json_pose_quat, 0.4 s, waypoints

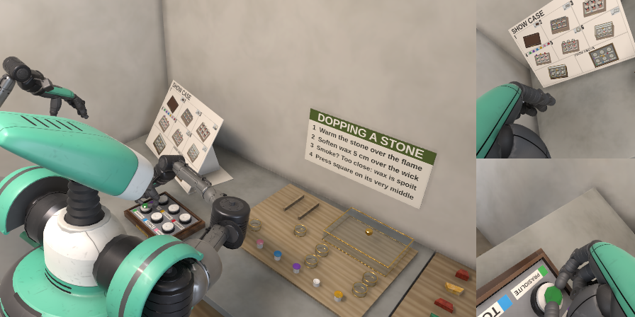R 416 254 40, 0 1 -100, -20 98 1, 8, tips 18 30 107, 18 62 108, 6 45 64, -10 42 57, -22 42 52. L 331 463 325, 0 0 -100, -100 0 0, 96, tips 15 12 123, 21 -106 124, 4 -106 125, -13 -107 122, -28 -104 102. Base. Camera -309 -637 932, 69 49 -53, 59 -81 1
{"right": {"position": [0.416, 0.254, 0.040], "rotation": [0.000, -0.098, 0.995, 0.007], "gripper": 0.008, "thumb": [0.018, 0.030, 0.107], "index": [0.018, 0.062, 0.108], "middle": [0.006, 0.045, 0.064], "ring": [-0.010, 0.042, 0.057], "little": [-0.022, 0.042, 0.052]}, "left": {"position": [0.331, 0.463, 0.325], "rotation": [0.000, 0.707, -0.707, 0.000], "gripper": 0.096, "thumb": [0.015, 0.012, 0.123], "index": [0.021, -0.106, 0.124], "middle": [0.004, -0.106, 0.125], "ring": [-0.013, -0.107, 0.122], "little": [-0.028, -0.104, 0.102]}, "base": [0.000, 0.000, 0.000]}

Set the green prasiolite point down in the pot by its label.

{"right": {"position": [0.416, 0.255, 0.040], "gripper": 0.010, "thumb": [0.018, 0.028, 0.107], "index": [0.018, 0.063, 0.108], "ring": [-0.010, 0.041, 0.058], "little": [-0.021, 0.040, 0.054]}, "left": {"position": [0.332, 0.463, 0.325]}}
